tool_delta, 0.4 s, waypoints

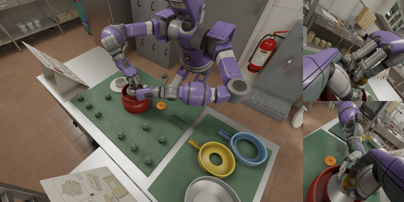R -119 542 582, 0 100 0, 69 0 -72, 28, tips 15 26 124, 24 69 125, 6 69 125, -10 40 63. L -116 567 578, -57 29 77, 80 0 59, 24, tips 15 -19 124, 15 -72 125, 6 -45 63, -10 -43 56. Base. Camera 1585, -3 77 64, 100 4 0

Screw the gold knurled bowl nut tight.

R501500500500500562485t503524492i498488497m499487495r500501495 L500500500500500500485t501473493i503526492m500500501r500501501 B500500500
